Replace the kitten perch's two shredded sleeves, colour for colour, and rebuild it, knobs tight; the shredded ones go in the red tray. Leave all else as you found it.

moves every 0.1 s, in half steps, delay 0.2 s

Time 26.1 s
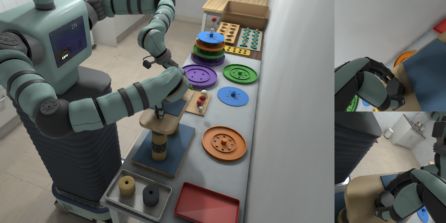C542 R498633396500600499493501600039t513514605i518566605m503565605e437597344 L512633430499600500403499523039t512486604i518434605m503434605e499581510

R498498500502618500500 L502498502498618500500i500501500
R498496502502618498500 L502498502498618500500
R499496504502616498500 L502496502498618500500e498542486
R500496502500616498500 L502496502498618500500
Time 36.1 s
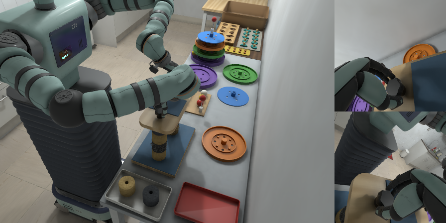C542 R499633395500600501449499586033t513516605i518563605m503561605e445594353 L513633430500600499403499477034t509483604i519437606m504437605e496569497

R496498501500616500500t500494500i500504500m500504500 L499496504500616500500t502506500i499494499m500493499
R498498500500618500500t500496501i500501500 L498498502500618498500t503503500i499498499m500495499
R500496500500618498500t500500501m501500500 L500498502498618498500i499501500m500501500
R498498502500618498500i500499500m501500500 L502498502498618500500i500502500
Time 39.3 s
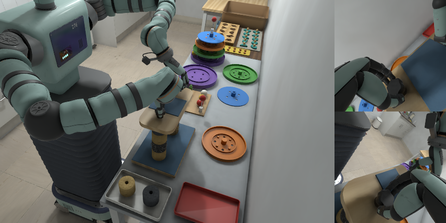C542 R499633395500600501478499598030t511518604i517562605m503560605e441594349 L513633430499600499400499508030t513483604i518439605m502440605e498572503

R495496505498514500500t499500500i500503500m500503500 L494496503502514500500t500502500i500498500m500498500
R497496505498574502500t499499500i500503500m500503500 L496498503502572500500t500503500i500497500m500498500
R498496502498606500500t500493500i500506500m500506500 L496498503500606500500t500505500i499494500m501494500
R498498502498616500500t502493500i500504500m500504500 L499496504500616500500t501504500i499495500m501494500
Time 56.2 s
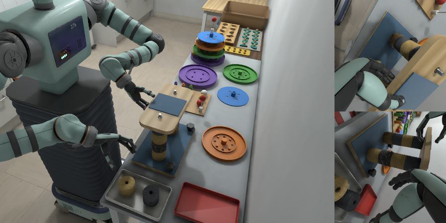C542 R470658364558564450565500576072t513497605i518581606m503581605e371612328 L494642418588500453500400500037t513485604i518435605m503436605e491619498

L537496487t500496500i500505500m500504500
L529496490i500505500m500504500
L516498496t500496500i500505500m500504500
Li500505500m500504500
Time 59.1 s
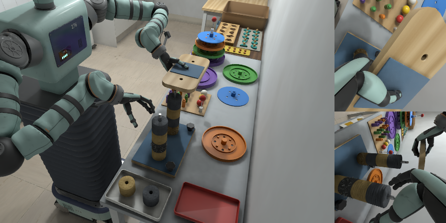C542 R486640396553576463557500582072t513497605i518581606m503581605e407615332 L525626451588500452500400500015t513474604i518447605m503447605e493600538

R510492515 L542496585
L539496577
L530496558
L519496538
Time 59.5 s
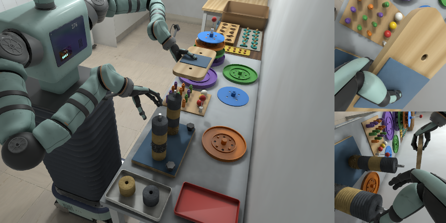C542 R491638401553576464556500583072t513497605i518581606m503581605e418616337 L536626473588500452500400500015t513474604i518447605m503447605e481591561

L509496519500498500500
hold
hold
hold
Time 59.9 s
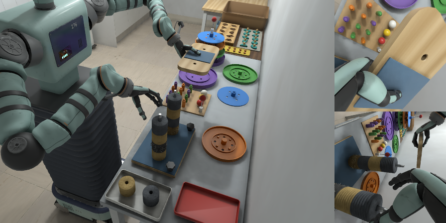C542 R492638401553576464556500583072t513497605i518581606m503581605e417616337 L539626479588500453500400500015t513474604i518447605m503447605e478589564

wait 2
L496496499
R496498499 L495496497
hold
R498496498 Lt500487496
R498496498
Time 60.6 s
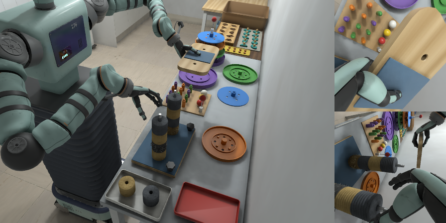C542 R491638401553576464556500583072t513497605i518581606m503581605e417616336 L539626478588500453500400500015t513474604i518447605m503447605e478589564

hold
R501506496
R511522490
R518532485
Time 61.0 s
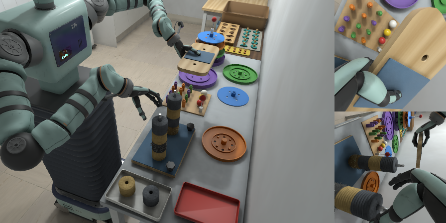C542 R491638401554576464556500583072t513497605i518581606m503581605e417616336 L539626478588500453500400500015t512474604i518447605m503447605e478589564

R520536483
R518534483t500505500i500496500m500495500
R516528488t500510500i500490500m500489500
R509520493t500511500i500490500m500488500
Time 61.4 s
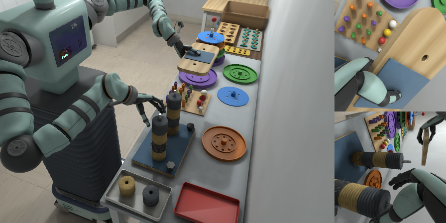C542 R495645398553577464556500583072t513497605i518581606m503581605e415619337 L539626478588500453500400500015t512474604i518447605m503447605e478589564

R501506496t500510500i500490500m500489500
R498498498t500508500i500497500m500495500
Rt500503500i500500499m500499500
Rt500510499i500496499m500498499
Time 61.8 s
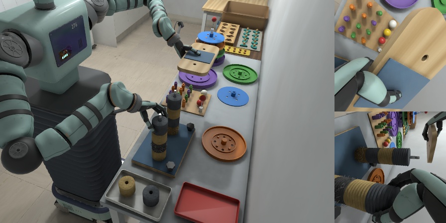C542 R498650396553577464556500583053t513506605i518572606m503571605e415622338 L539626478588500453500400500015t512474604i518447605m503447605e478589564

R498486498t501516499i500491500m500495499
R498466500t501517499i500490500m500494499
R498442500t501518498i499487499m500491499
R496422501
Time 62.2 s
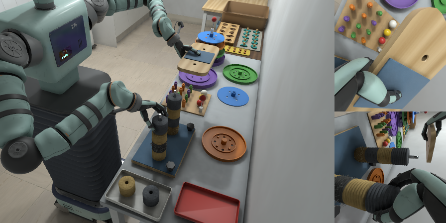C542 R498647396554576464556500583050t513508605i518571606m503571605e415620337 L539626478588500453500400500015t512474604i518447605m503447605e478589564

R496414501
R498414500
R504428512
R510452531
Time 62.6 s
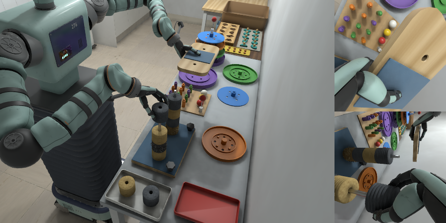C542 R498632396554576464556500583048t513509605i517570605m503569605e419612335 L539626478588500453500400500015t512474604i518447605m503447605e478589564

R520474554
R528488573
R532494584
R533496590t499518497i500489499
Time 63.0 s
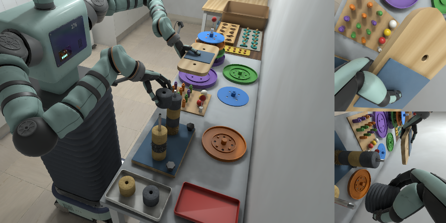C542 R503623407553577464556500583048t513509605i517570605m503569605e432605342 L538626478588500453500400500015t512474604i518447605m503447605e478589564

R530496587
R527496579
R520500560
R511508535
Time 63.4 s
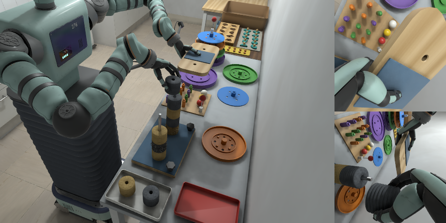C542 R510623426553577464556501583048t512509604i517570605m503569605e446605357 L539626478588500453500400500015t512474604i518447605m503447605e478589564

R502510514
R498504502
hold
hold
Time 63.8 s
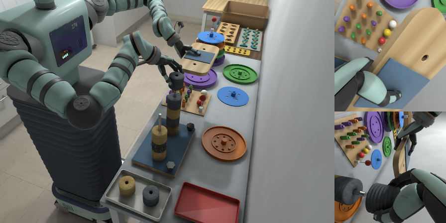C542 R512625431553577464556500583048t512509604i517570605m503569605e448606361 L539626478588500453500400500015t512474604i518447605m503447605e478589564

hold
R496508499
R496518499
R496516499
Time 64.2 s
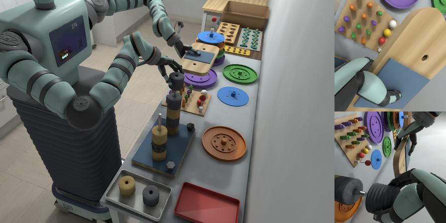C542 R512626431553576464556500583048t512509604i517570605m503569605e448607361 L539626478588500453500400500015t512474604i518447605m503447605e478589564

R496514499
R496512499
R496510499
R498504498
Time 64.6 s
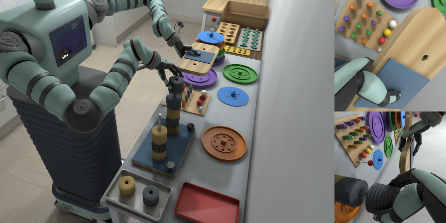C542 R512630431553576464556500583048t512509604i517570605m503569605e447609361 L539626478588500453500400500015t512474604i518447605m503447605e478589564

R498500498
hold
R496496499
R496498499
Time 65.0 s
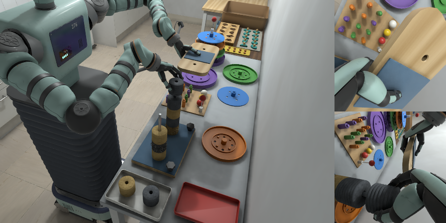C542 R512631431553576464556500583048t512509604i517570605m503569605e447610361 L539626478588500453500400500015t512474604i518447605m503447605e478589564

R496510499
R496524499
R496526499
R496520499
R496510499
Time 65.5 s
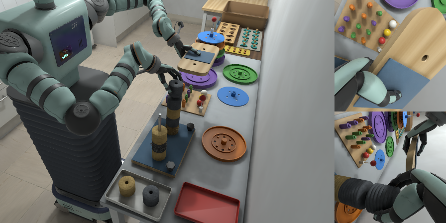C542 R512634431554576464556500583048t512509604i517570605m503569605e446612361 L539626478588500453500400500015t512474604i518447605m503447605e478589564

hold
hold
R498498498t502517498m501492498
Rt501513499i500492500m501494499
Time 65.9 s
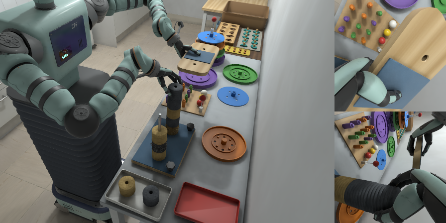C542 R512637431554576464556500583048t512509604i517570605m503569605e445614361 L539626478588500453500400500015t512474604i518447605m503447605e478589564

Rt500504500i500497500m500498500
R498498498500498500500t500499500i500501500m500501500
Rt500499500i500501500m500501500
R496498499500502500500t500499500i500502500m500502500
Rt500499500i500502500m500502500
R494494501t500495500i500505500m500506500
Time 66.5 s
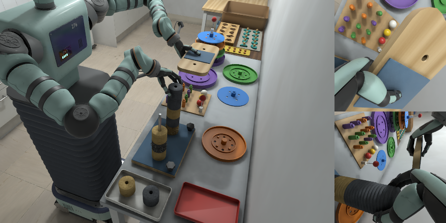C542 R512637431554576465555500583052t512506604i517571605m503571605e445614361 L539626478588500453500400500015t512474604i518447605m503447605e478589564

R487478506t501489500i500511500m500511500
R475460511t501491500i500508500m500509500
R461450511t501495500
R448452501m501501500
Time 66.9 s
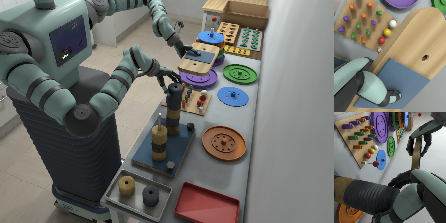C542 R510635432553576464556500583068t512499605i517580606m503579606e447613362 L539626478588500453500400500015t512474604i518447605m503447605e478589564

R438470472t500501500
R434494444
R438518428
R447534421e424528434
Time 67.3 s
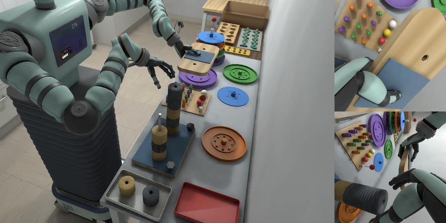C542 R499627429554576464556500583073t513497605i517582605m504582606e442610355 L539626478588500453500400500015t512474604i518447605m503447605e478589564

R465550422
R484562428
R497566436
R502564443
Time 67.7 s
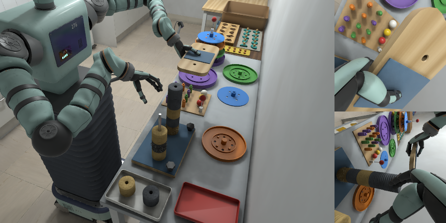C542 R490636413554576464556500583072t513497604i517582605m504582606e425617341 L538626478588500453500400500015t512474604i518447605m503447605e478589564

R502550457
R500532472
R498516484 Lt502487496i498512496m501507498
hold
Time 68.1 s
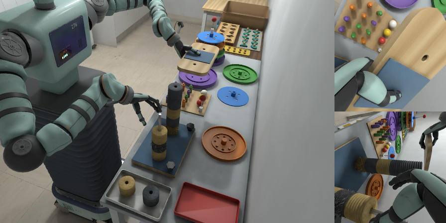C542 R491649402554576464556500583072t513497604i517582605m504582606e415620337 L539626478588500453500400500015t512474604i518447605m503447605e478589564

hold
hold
R507512495
R516528488
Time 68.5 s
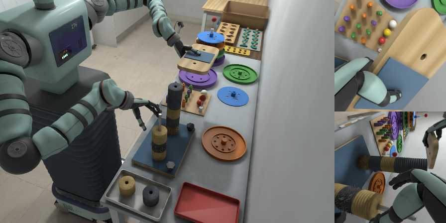C542 R491651401554576464556500583072t513497604i517582605m504582606e414620337 L539626478588500453500400500015t513475604i517447605m504447605e478589564

R522536485
R522536485t500503500i500498500m500498500
R518530485t500508500i500492500m500492500
R513524488500500500500t500512500i500489500m500489500
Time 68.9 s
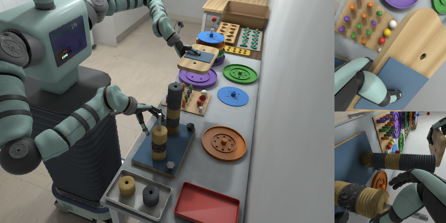C542 R495656399553576464556500583072t513497604i517582605m504582606e414622337 L539626478588500453500400500015t513475604i517447605m504447605e478589564

R505512493t500511500i500489500m500489500
Rt500501500i501500500m500500499 Lt500487496m500506498
Rt500506500i500498500m500501499
Rt501513499i500494500m500498499
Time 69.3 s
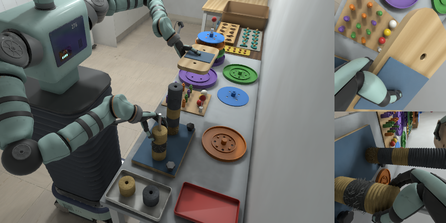C542 R498662396553577464556500583053t513506605i517572605m504572606e413624338 L539626478588500453500400500015t513475604i517447605m504447605e478589564

R498494500t501518499i500490500m500495500
R498474500t501516499
R498450500t500518498i500487499m500493500
R498426502m500493499
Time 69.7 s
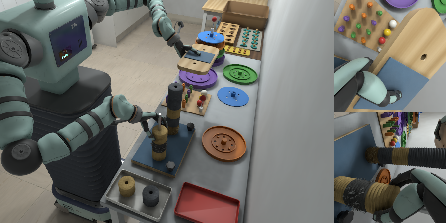C542 R498662396553577464556500583051t513508605i518572606m504572605e413624338 L538626478588500453500400500015t513475604i517447605m504447605e478589564

R498410502
R498402500t500518497
R498400500
R496404501
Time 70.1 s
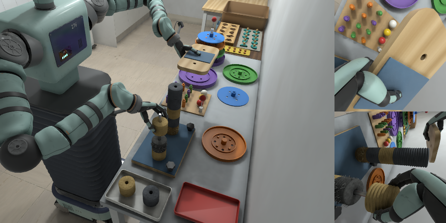C542 R498645396553577464556500583048t513509605i518570606m504570605e418613335 L539626478588500453500400500015t513475604i517447605m504447605e478589564

R497412505 Lt499487496i501511496
R493436523
R486462544
R479486569
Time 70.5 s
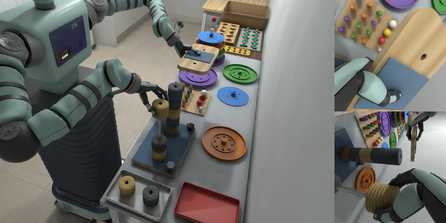C542 R498626397553576464556500583048t513509604i518570606m504570605e422601334 L539626478588500453500400500015t512475604i517447605m504447605e478589564

R477506584
R480538575
R484568557
R487586534
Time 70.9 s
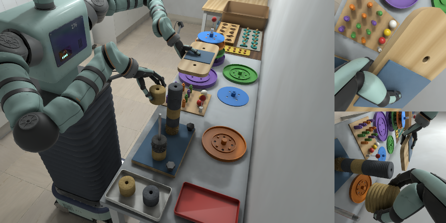C542 R494626412553576464556500583048t513509604i518570606m504570605e433604343 L539626478588500453500400500015t511475604i518448605m504447606e478589564

R490594517 Lt502486496i499510497m500507497
R491598511
R491598511
R494598513
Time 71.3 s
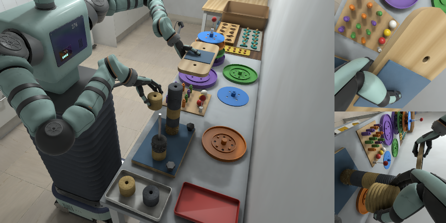C542 R492646420553577464556500583048t513509604i518570606m504570605e431620348 L539626478588500453500400500015t511475604i518447605m504447606e478589564

R494598513
R493592511
R495582507e484534516
R496562503
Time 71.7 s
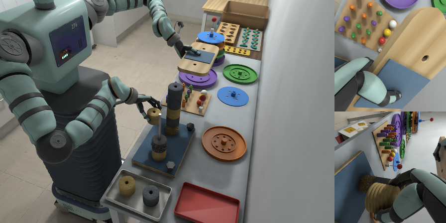C542 R492668423553577464556500583048t513509604i518570606m504570605e425633352 L539626478588500453500400500015t512475604i518447605m504447605e478589564

R496542499
R496520499
hold
hold
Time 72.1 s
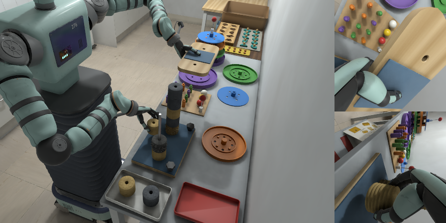C542 R491680423553577464556500583048t513509604i518570606m504570605e423637354 L539626478588500453500400500015t512475604i518447605m504447605e478589564

Rt502518498
R498498500
R498510498
R497524496
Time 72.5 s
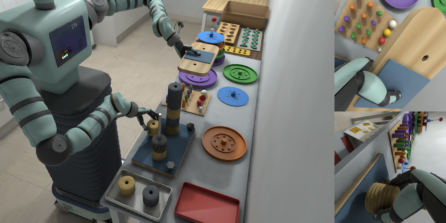C542 R491681423553577464556500583048t513509605i518570606m504570605e423637354 L539626478588500453500400500015t512475604i518447605m504447605e478589564

R495524497
R496518499
hold
hold
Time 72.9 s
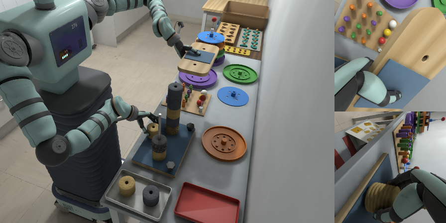C542 R491686423553577464556500583048t513509605i518570606m504570605e422639355 L539626478588500453500400500015t512475604i518447605m504447605e478589564

Lt503486496
hold
R498500498t501513498i499491499m500496499
R498500498500498500500t500505500i500497500m500499500
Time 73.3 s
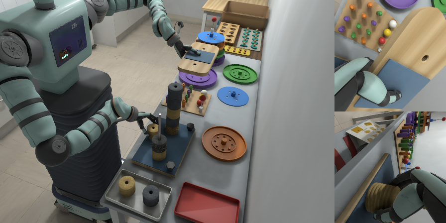C542 R491687423553577464556500583048t513509605i518570606m504570605e421639355 L539626478588500453500400500015t513475604i518447605m504447605e478589564

Rt500499500i500501500m500501500
Ri501501500m500501500
R498498500500502500500t501499500i500502500m500502500
R498496500t501499500i500502500m500502500
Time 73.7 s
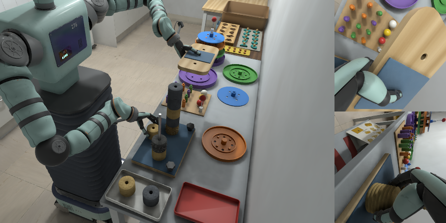C542 R491687423554577464555500583052t513507605i518572605m504572605e422639355 L539626478588500453500400500015t514475604i518447605m504447605e478589564

R494494501t501494500i500506500m500506500
R483482508t500489500i500510500m500510500 Lt500487496i499511496
R470470516t500491500i500508500m500508500
R459458524t500495500i500504500m500504500
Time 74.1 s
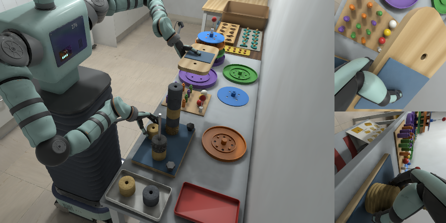C542 R491686424553577464556500583060t513504605i518576606m504576605e421639355 L539626478588500453500400500015t513475604i518447605m504447605e478589564

R455448524e498502502
R468448502t500501500
R486454472
R502456441
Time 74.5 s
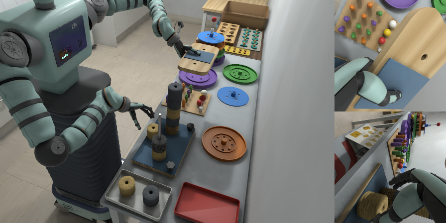C542 R482676427553577464556500583073t513496605i518582606m504582605e420640355 L538626478588500453500400500015t513475604i518447605m504447605e478589564

R514458423
R517460421
R516462427
R510470444
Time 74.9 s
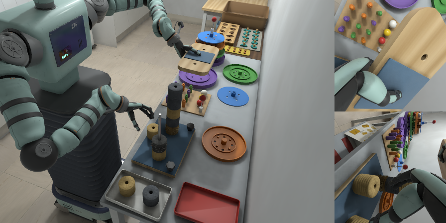C542 R485667413553577464556500583072t513497605i518582606m504582605e417629343 L539626478588500453500400500015t513475604i518447605m504447605e478589564

R507478463
R503488481
hold
hold
